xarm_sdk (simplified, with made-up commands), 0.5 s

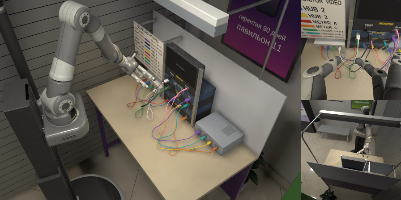R 555 274 305, 65 7 -76, 18 -98 6, 41, tips 0 -42 176, 30 121 160, 0 23 178, -30 125 157. Camera 146 -994 1338, 25 68 -69, 94 -35 0
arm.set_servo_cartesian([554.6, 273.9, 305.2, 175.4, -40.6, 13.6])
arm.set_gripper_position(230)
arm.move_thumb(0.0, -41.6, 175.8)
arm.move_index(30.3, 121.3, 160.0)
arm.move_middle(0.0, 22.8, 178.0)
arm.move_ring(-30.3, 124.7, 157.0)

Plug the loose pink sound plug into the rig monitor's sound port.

arm.set_servo_cartesian([554.1, 353.6, 282.3, 174.6, -43.3, 13.0])
arm.set_gripper_position(124)
arm.move_thumb(0.0, -30.3, 175.9)
arm.move_index(30.3, 124.4, 157.1)
arm.move_middle(0.0, 16.0, 177.0)
arm.move_ring(-30.3, 124.1, 157.6)
